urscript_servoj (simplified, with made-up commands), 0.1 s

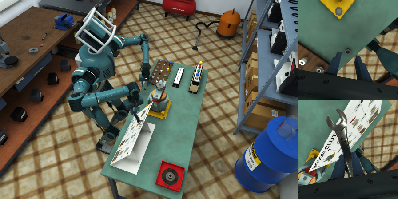R joints 137 56 -124 103 -64 92 81, 427 -298 1100, -1 0 -100, -66 -75 0, 17. L joints 65 59 -90 125 -113 81 9, 331 216 815, -2 1 -100, -86 -50 1, 35. Torso joints 384. Base. Camera 730 -1039 2150, -18 63 -76, 95 32 4
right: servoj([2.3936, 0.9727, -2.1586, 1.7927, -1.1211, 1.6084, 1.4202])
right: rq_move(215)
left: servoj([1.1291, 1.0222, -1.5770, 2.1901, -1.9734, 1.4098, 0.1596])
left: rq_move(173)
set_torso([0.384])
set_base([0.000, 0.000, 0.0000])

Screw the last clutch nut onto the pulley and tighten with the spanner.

right: servoj([2.3943, 0.9722, -2.1581, 1.7924, -1.1206, 1.6092, 1.4203])
right: rq_move(255)
left: servoj([1.0838, 1.0112, -1.5993, 2.1512, -2.0254, 1.3646, 0.1505])
